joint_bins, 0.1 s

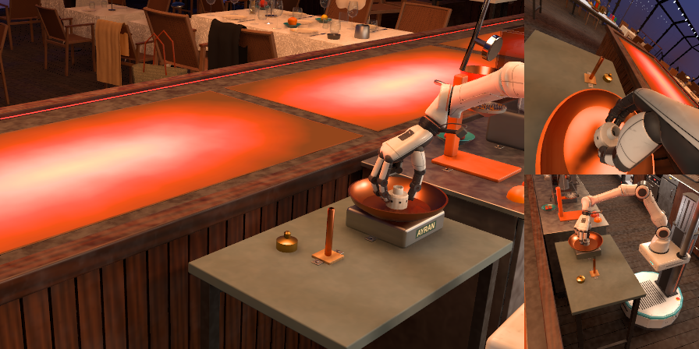R joints 33 29 86 18 79 -123, 624 -202 923, -1 0 -100, 63 78 0, 50, tips 21 29 177, 33 100 178, 9 101 178, -14 58 84, -30 58 76. Torso joints 440. Base. Camera -265 1470 1673, 59 -72 -36, -76 -65 3

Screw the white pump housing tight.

126 118 142 138 102 157 65 128 128 128 128 128 128 128 128 128 128 128 128 128 128 128 128 128 128 128
